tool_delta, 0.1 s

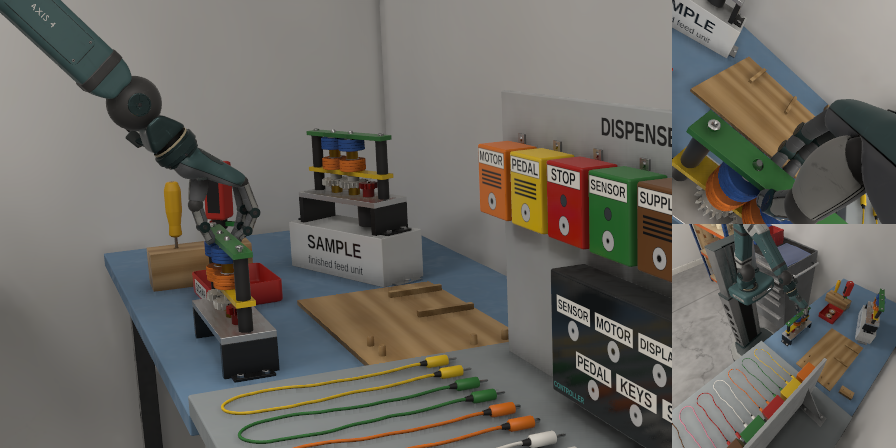R -186 321 1547, -1 100 5, 95 -1 32, 23, tips 15 27 124, 21 65 125, 4 66 125. Base. Camera 1320, -1 20 98, 100 6 0

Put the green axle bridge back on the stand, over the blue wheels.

R500500501500500500502t500498500i500502500m500502500 B500500500
